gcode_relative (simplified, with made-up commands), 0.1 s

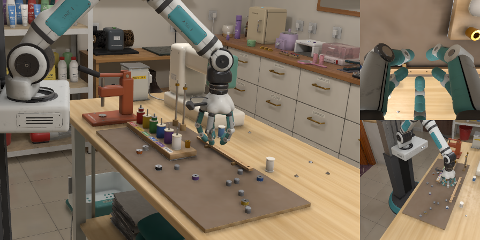R 614 -68 895, 2 0 -100, 61 80 1, 41, tips 0 -28 147, 27 -9 147, 17 23 147, -17 23 147, -27 -9 147. Camera 179 -1447 1410, 21 93 -31, 98 -21 5

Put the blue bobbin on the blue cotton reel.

G91 G1 X13.3 Y-18.3 Z-4.8 A0.0 B0.0 C0.0 S41.8
